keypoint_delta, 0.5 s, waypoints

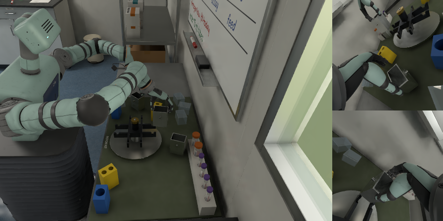R 1 604 795, 1 100 0, 100 -1 -10, 59, tips 13 4 104, 18 76 106, 3 76 105. L -131 676 1046, 0 100 -1, -75 0 66, 79, tips 13 6 104, 18 -85 105, 3 -85 106. Base. Camera 801, 2 61 79, 100 -4 0

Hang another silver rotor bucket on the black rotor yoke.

R465506486513499489483501511t501521498i500488500m500492499 L500502500503500497497500503t500500500i500500500m500500500 B500500500
